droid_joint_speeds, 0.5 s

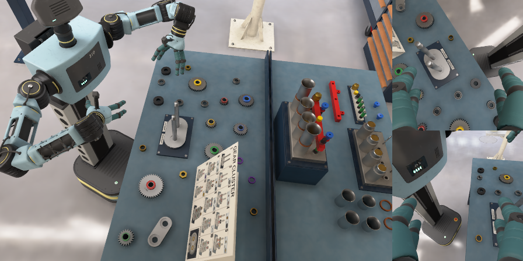R joints 77 65 -55 112 146 -91 28, 329 -135 1205, -42 70 -57, 86 52 0, 112, tips 19 -66 131, 19 66 131, -19 66 131, -19 -66 131. L joints 88 60 -56 106 122 -100 48, 406 181 1204, -8 -49 -87, -99 15 0, 112, tips 19 66 131, 19 -66 131, -19 -66 131, -19 66 131. Torso joints 736. Base. Camera 947 -588 2113, -25 49 -83, 87 49 3

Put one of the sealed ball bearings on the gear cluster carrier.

[0.00, 0.00, 0.00, 0.00, 0.00, 0.00, 0.00, 0.00, 0.000, 0.000, 0.000, 0.000, 0.000, 0.000, 0.000, 0.000, 0.000, 0.000, 0.000, 0.000, -0.58, 0.24, 0.00, -0.29, 0.24, 0.10, -1.04, 0.24, 0.000, -0.035, 0.001, 0.000, 0.033, 0.001, 0.000, 0.033, 0.001, 0.000, -0.033, 0.001, 0.000, 0.000, 0.000, 0.000]
